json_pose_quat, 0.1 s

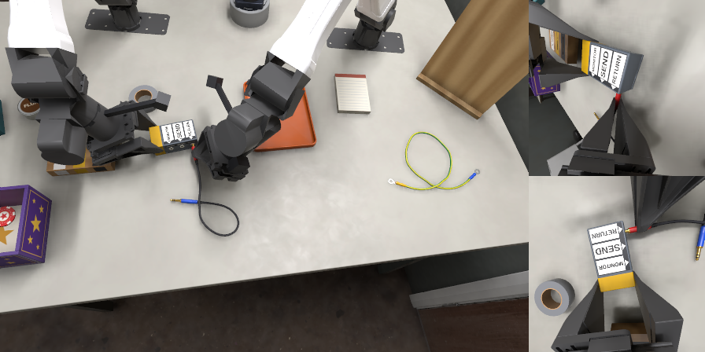R 403 -166 828, -10 34 -93, 96 29 0, 50. L 427 -80 825, 21 -63 -75, -24 71 -66, 7. Camera 750 33 1446, -41 4 -91, -4 100 6
{"right": {"position": [0.403, -0.166, 0.828], "rotation": [0.146, -0.584, -0.791, -0.108], "gripper": 0.050}, "left": {"position": [0.427, -0.080, 0.825], "rotation": [0.056, -0.149, 0.923, -0.349], "gripper": 0.007}}

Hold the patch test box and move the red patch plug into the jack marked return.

{"right": {"rotation": [0.147, -0.582, -0.793, -0.107], "gripper": 0.040}, "left": {"position": [0.422, -0.081, 0.825], "rotation": [0.057, -0.153, 0.922, -0.350], "gripper": 0.000}}
